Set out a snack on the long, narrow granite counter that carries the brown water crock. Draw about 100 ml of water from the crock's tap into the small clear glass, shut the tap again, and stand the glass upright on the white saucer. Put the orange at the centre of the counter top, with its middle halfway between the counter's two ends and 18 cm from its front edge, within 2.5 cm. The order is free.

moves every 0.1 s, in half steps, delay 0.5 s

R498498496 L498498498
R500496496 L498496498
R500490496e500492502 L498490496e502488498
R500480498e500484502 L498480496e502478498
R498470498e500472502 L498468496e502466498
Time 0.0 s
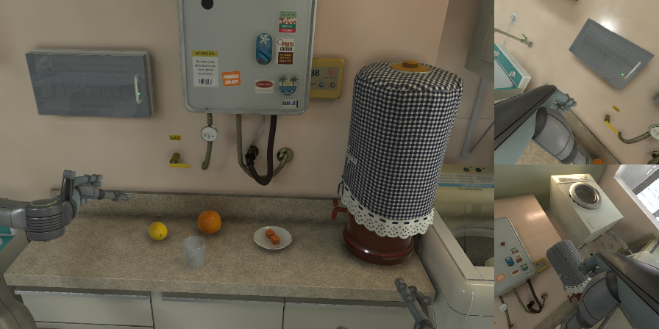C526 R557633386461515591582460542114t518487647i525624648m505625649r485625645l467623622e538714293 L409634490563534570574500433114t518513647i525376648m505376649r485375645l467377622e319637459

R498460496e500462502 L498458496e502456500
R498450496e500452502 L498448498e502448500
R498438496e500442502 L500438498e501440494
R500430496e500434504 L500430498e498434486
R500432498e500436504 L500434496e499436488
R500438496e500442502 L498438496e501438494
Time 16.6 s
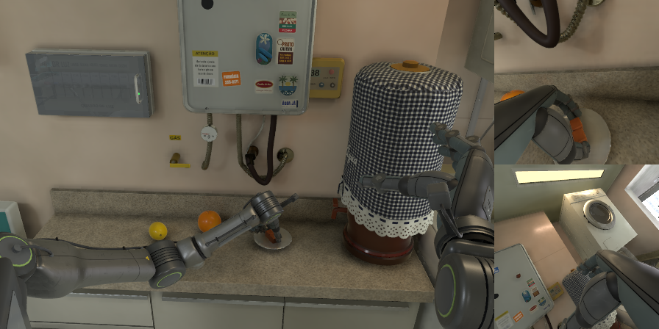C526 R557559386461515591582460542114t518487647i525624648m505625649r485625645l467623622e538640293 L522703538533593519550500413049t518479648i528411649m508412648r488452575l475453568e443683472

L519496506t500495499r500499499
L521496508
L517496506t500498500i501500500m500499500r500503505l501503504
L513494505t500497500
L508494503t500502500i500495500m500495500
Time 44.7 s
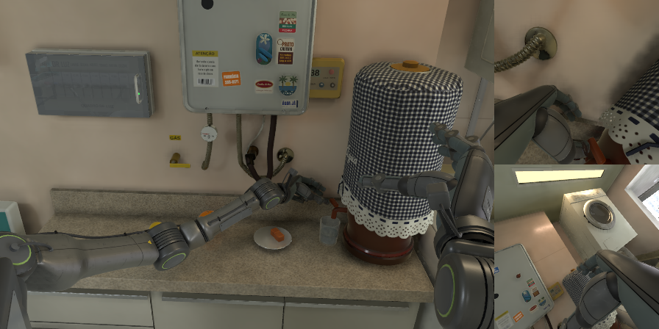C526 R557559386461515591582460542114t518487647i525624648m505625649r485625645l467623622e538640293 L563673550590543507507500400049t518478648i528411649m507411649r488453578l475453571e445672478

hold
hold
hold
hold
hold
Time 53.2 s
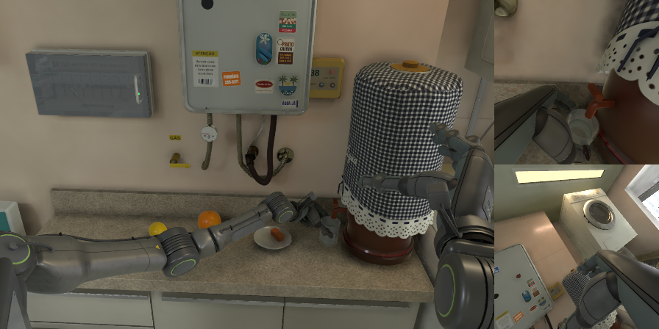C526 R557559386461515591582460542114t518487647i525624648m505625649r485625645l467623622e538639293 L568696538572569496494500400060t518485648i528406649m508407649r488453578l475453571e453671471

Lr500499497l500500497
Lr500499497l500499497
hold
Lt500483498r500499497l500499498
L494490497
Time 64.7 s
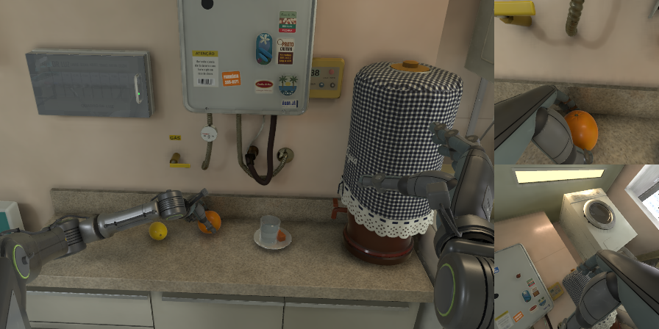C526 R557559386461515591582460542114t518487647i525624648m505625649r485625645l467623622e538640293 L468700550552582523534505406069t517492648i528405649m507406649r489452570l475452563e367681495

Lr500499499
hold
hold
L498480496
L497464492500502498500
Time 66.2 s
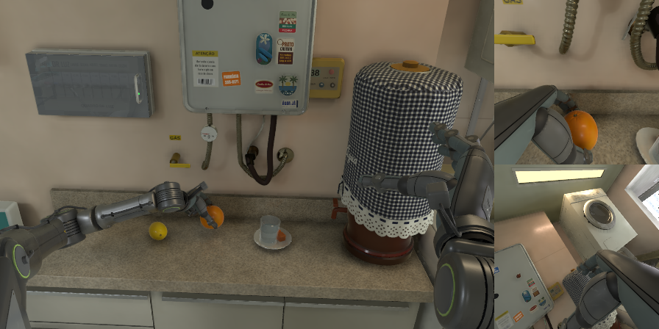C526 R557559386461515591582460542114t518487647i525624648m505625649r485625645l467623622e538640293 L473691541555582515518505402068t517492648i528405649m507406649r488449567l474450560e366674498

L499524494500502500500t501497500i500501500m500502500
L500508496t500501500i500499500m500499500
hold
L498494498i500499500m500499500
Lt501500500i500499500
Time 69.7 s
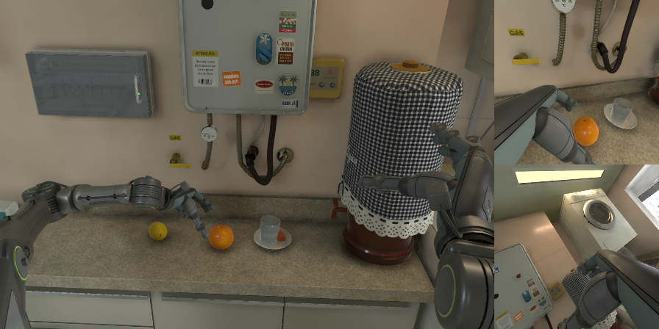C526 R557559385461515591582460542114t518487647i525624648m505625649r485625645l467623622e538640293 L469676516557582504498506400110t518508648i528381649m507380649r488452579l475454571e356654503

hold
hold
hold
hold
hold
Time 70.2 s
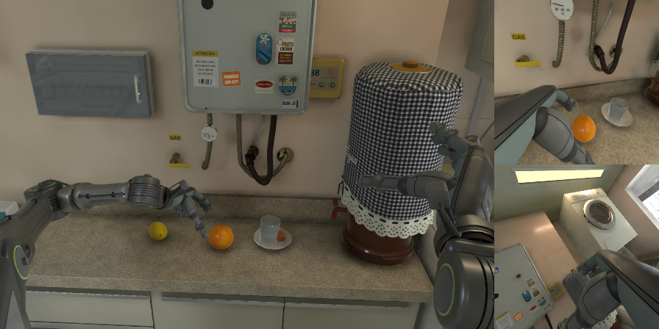C526 R557559386461515591582460542114t518487647i525624648m505625649r485625645l467623622e538640293 L469674514557582503498505400110t518508648i528381649m507380649r488452579l475454571e356654503

hold
hold
hold
hold
hold
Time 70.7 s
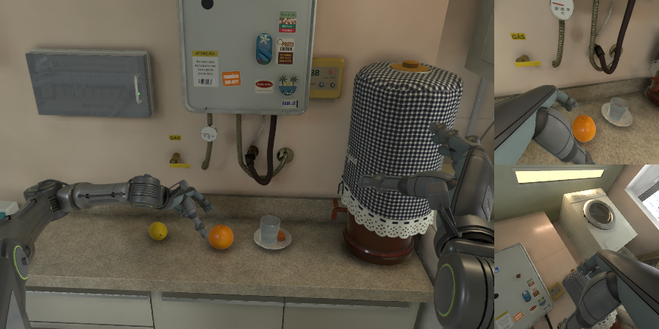C526 R557559386461515591582460542114t518487647i525624648m505625649r485625645l467623622e538640293 L469675514557582503498505400110t518508648i528381649m507380649r488452579l475454571e356654503

hold
hold
hold
hold
hold
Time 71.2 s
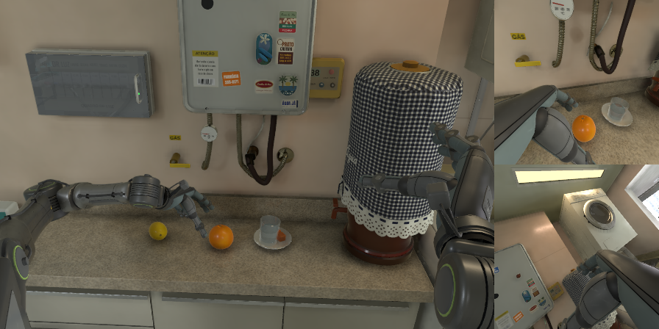C526 R557559386461515591582460542114t518487647i525624648m505625649r485625645l467623622e538640293 L469675514557582503498505400110t518508648i528381649m507380649r488452579l475454571e356654503

hold
hold
hold
hold
hold
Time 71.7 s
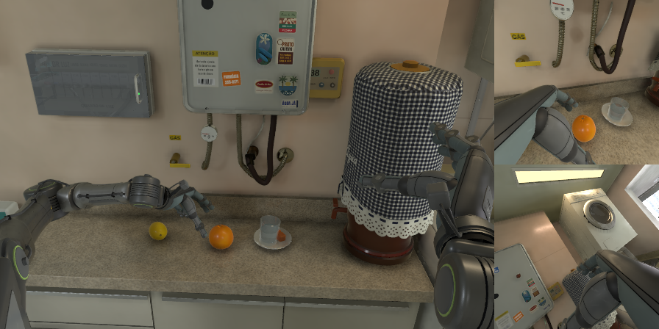C526 R557559386461515591582460542114t518487647i525624648m505625649r485625645l467623622e538640293 L469675514557582503498505400110t518508648i528381649m507380649r488452579l475454571e356654503

done
